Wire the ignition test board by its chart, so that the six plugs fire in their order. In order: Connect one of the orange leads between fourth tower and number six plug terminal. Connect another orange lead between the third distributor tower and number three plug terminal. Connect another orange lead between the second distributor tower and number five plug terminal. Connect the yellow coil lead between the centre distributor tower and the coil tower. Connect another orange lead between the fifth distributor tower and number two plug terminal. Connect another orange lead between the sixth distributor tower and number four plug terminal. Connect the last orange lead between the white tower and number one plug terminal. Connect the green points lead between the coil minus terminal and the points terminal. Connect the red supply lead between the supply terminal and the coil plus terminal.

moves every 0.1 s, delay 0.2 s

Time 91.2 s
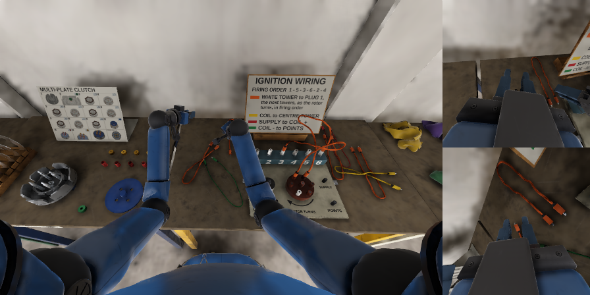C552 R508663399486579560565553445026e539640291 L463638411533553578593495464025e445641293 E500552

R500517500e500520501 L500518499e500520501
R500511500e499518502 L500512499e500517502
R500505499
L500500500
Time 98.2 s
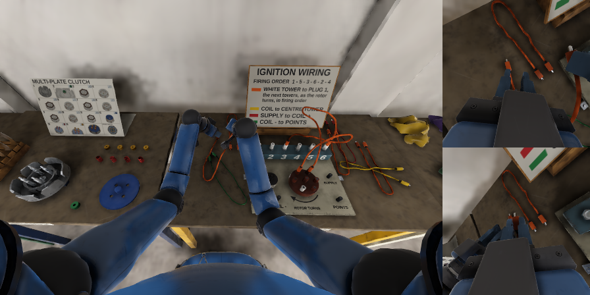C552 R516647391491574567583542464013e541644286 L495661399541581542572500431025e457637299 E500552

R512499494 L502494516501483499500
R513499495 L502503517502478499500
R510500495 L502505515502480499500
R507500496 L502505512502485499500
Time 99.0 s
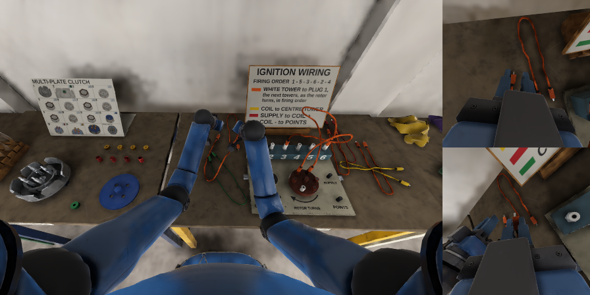C552 R522648388491574567583542464013e544646283 L496660409524579557593500462025e462634301 E500552

hold
hold
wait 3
L499514497499498501500
L498528495499497501500
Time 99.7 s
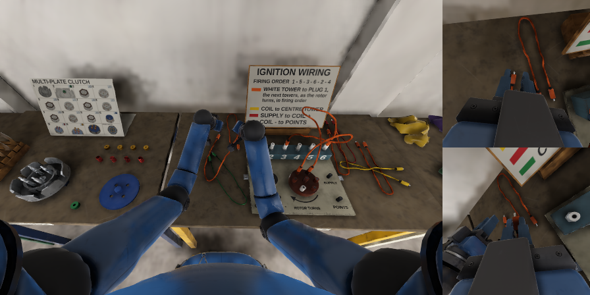C552 R522648388491574567583542464013e544646283 L496660409524578557592500462025e462634301 E500552

L499533496499497500500
L499530498
L500524499
L500515500
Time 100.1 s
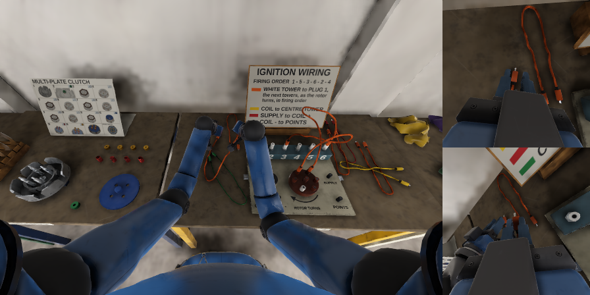C552 R522648388491574567583542464013e544646283 L496670408521579557594500465025e461636298 E500552

L500507500
hold
hold
hold
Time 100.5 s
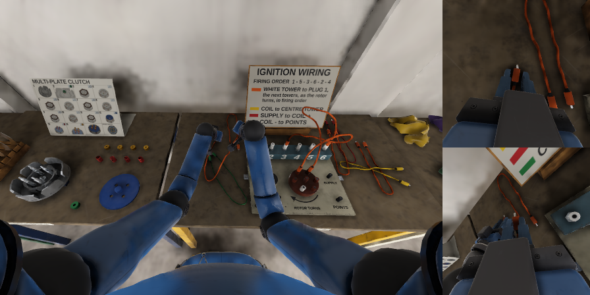C552 R522647388492574567583542464013e544646283 L496678408521579557594500466025e461637298 E500552

hold
hold
hold
L500501499499500500475
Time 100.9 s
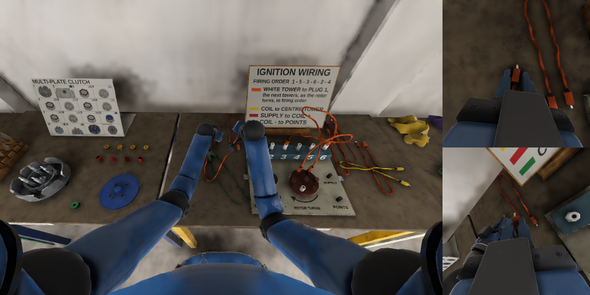C552 R522648388491574567583542464013e544646283 L496678408521579557594500466025e461637298 E500552

hold
hold
hold
hold
hold
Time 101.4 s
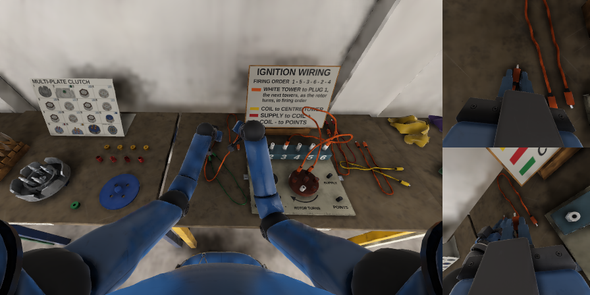C552 R522648388491574567583542464013e544646283 L496678408521580557594499465014e461637298 E500552

hold
hold
R506487499499502503500 L500485500
R512472498498505506500 L501468500
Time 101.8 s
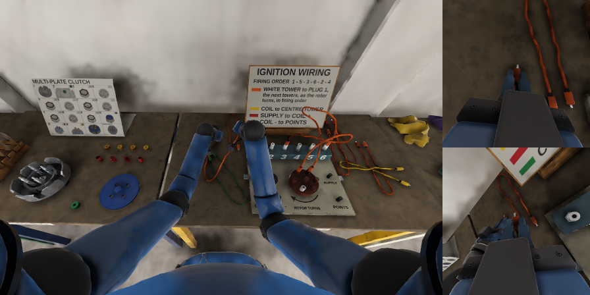C552 R522648388491574567583542464013e544646283 L496678408521580557594500466013e461637298 E500552

R517461497497507509500 L502452500500499500500
R520456497496510511500 L503444497500498498500
R521452497495512514500 L508441492498494492500
R521450496495514517500 L513442488495489486500
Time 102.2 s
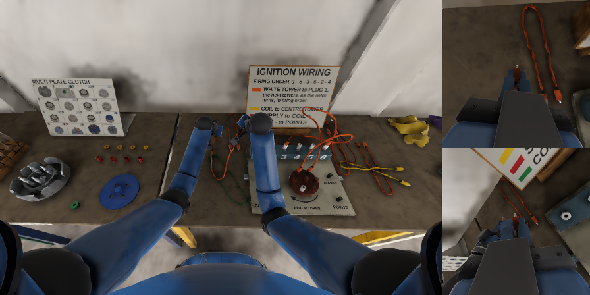C552 R527637387490574566577548458013e545644288 L496665407521580557594500466013e462636299 E500552

R522448497498516519500 L519445482493485482500
R522447498502517522500 L524447477492483479500
R522448498505517524500 L526448474490482476500
R524449498506517526500 L528450473488481475500
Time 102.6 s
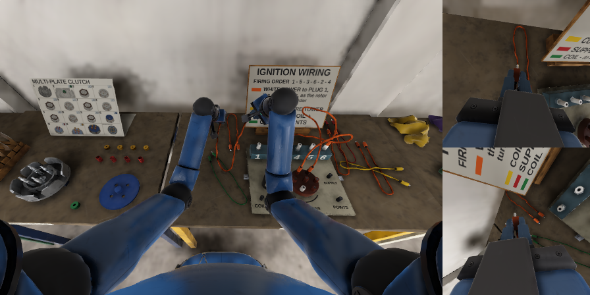C552 R536615386485575565552562441013e549636301 L501640402527579556596480481013e464632302 E500552

R530455498504517527500 L529453472486480475500
R537463497502516528500 L530459470484480474500
R545475494498516528500 L533467467483481474500
R551486493494515528500 L537477463481481475500
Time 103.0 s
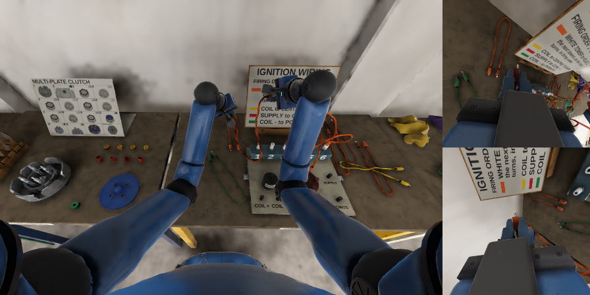C552 R550592385476561576502578438013e563628308 L515617389541575551580443519013e470628305 E500552

R554494492492515527500 L538487461480482477500
R554498492491515526500 L539494459479482478500
R554500492490514524500 L539497458477483478500
R554500492490513523500 L539498458476483479500
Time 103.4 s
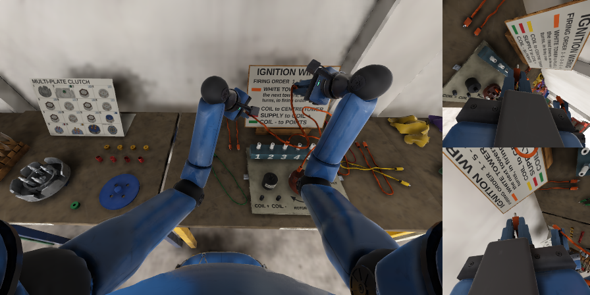C552 R569586382470556577461567436013e576626307 L528608375553572545550431552013e475628303 E500552

R553501492490513521500 L540499457475484480500
R552506492490512520500 L541500456474485481500
R546519492489510518500 L542500455474485483500
R537532493488508516500 L542504455475486485500
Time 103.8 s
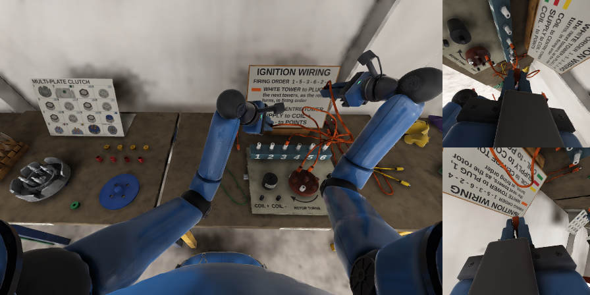C552 R593587379465556575430537440013e592623302 L546608356565568535512446583013e481632295 E500552

R522544496492508515500 L537517459477489487500
R509551499496508513500 L529533467479491490500
R501554500498506508500 L516547480484493492500
R499554500500503503500 L506555492489495495500
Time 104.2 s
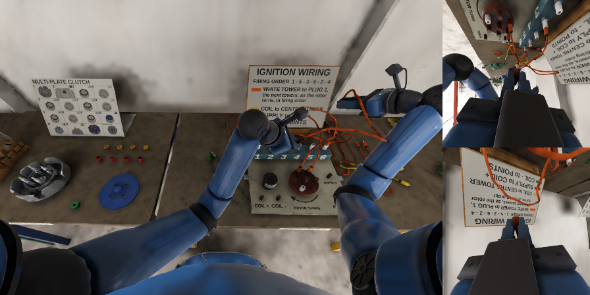C552 R609603376460557572415505448013e595630292 L565613335574563523483485597013e484638283 E500552

R498554500500501501500 L500560498494497497500
R499554500 L500559500
R500549499 L507550502
R501542499 L516538504
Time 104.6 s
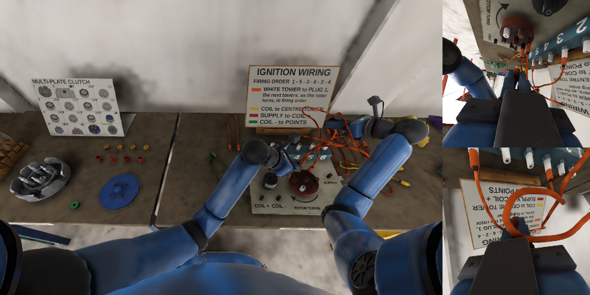C552 R609627376459555573413500451013e588640283 L568638331577561519476501597013e474646272 E500552

R501533500 L522521505
R500525500 L523506506
R499514499 L515499504
hold
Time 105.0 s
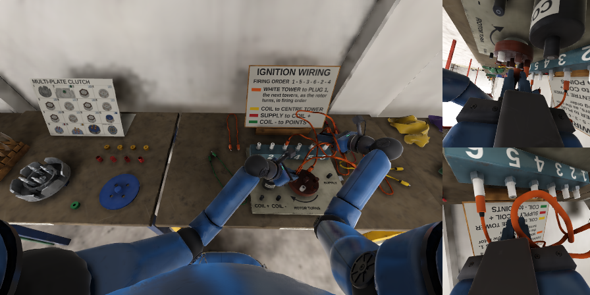C552 R609644376459555573413500451013e584643278 L576652333577561519476501597013e477646272 E500552

hold
hold
R500499500
hold
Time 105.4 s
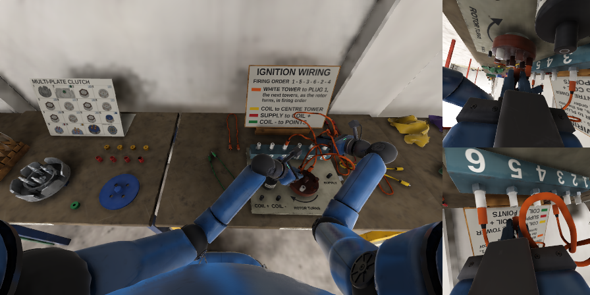C552 R609646376460555573413500451013e584644278 L578652334577561519476500597013e478645273 E500552

R500501500 L500500500
R500503499 L499502500500501500500
R500505499501501500500 L498503500
R500505500 L498504500
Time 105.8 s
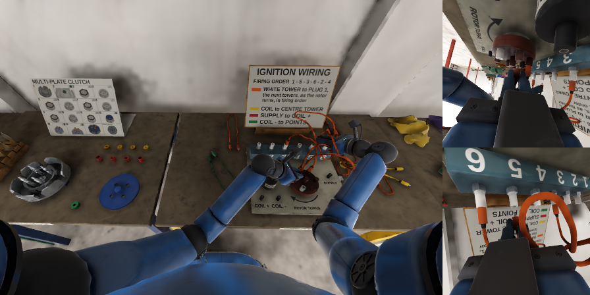C552 R609647376460555573413500451013e584644278 L578652334577561519476500597013e477645273 E500552

R499504500 L499504500
R499504500 L500504500
R500504500 L500504500
R500504500 L500504500
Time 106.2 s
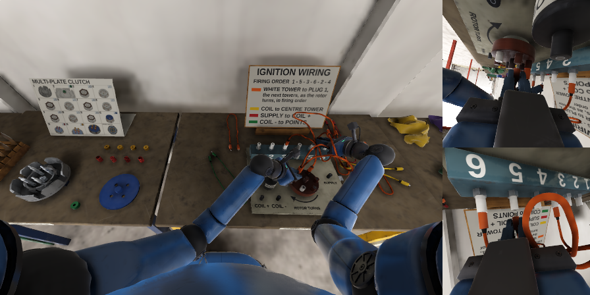C552 R609649376460555574412500452013e583644277 L578654334577561518476500597013e477645273 E500552

R500504500 L500505500
R500505500 L500505500500500501500
R500506500 L500505500
hold
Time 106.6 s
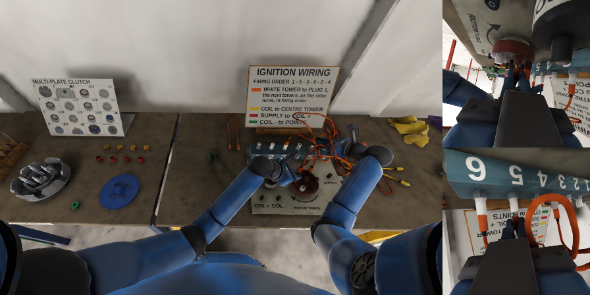C552 R610650376460554574412501452013e583645277 L578654334578560519476500597013e477646273 E500552

hold
L500507500
L500510500
L500511500
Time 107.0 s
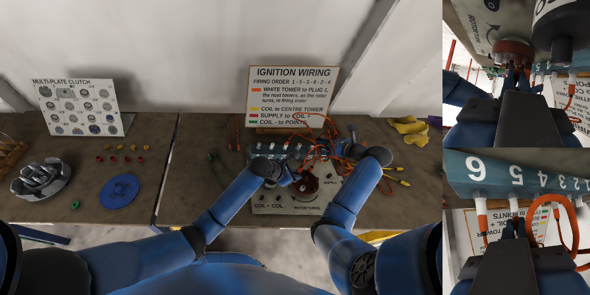C552 R610650376460553575412501452013e583645277 L578655334578560519476500597013e477646273 E500552

L500512501
L500513501
L500512500
L500511500
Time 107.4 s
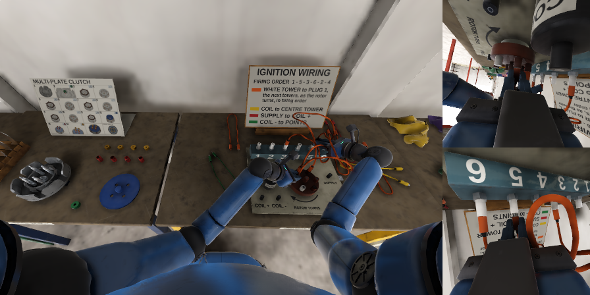C552 R610650376460554574412501452013e583645277 L578656334578559519476500597013e476646272 E500552

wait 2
L500505500
L500499500
L500498500
R500503501499500500500
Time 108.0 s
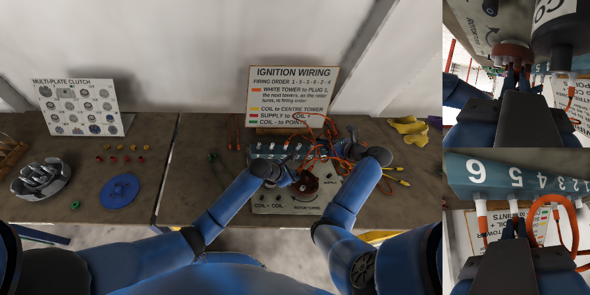C552 R610650376460554574412501452013e583645277 L578656334578560519476500597013e476646272 E500552

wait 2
L499499500
L499500500
L499501500
hold
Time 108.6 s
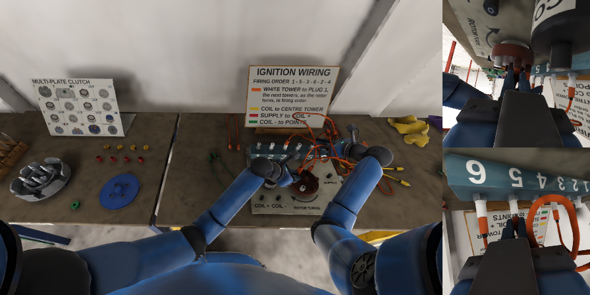C552 R609651376459554573412500452013e583645276 L578656334577561519476500597013e476646272 E500552

hold
R500498501
R500494501
R499494503
R498496504
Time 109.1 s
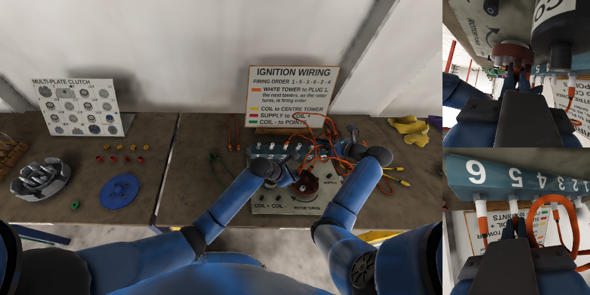C552 R609651376460555573412500452013e583645276 L578656334577561519476500597013e476646272 E500552

R498502503
R500505501
R500506499
R500507499
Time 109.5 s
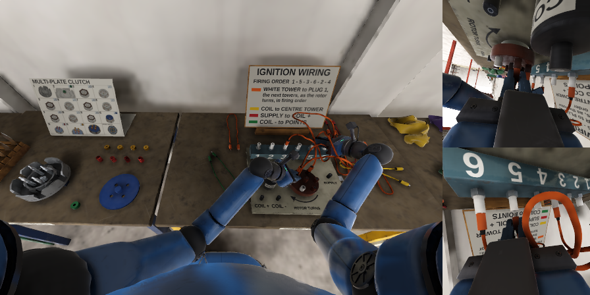C552 R609649377460555573412500452013e583644277 L578656334577561519476500597013e476646272 E500552

R500508499
hold
hold
R500503500
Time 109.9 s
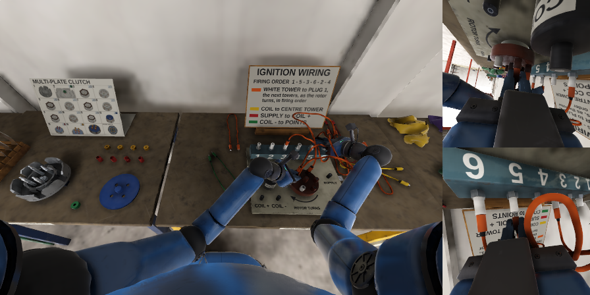C552 R609650377460553574412501452013e583645277 L578656334577561519476500597013e476646272 E500552

R501498499
R502497496
R503498494
R502502495
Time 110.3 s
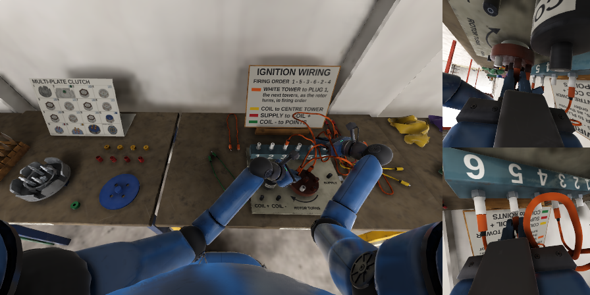C552 R609649376460555573412500452013e583644277 L578656334577561519477500597013e476646272 E500552

R501504498
R500505500
R500507500
R500508500
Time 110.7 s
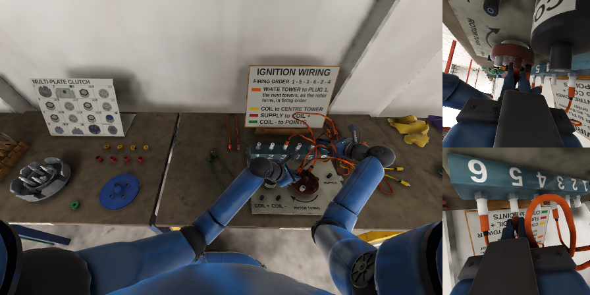C552 R610650375460554574412500452013e583645276 L578656334577561519476500597013e476646272 E500552

hold
hold
R500503500
R500498500
R498497501
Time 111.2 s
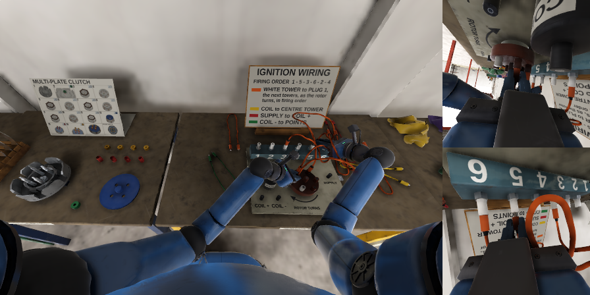C552 R610650375459553574412501452013e583645276 L578656334577561519476500597013e476646272 E500552

R496498502
R496501502
R498504501
R499506500
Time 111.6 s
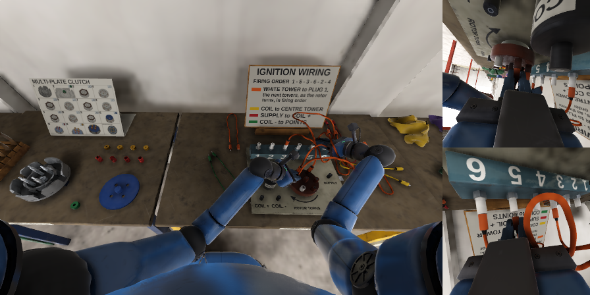C552 R609649375460555573412500452013e583645276 L578656334577561519477500597013e476646272 E500552

R500507500
hold
hold
hold
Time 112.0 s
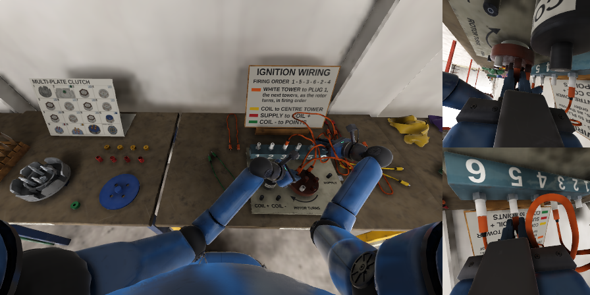C552 R609651376460554574412501452013e582645276 L578656334577561519476500597013e476646272 E500552

R498507500
R498509500
R498510500
R498511500
R498513500
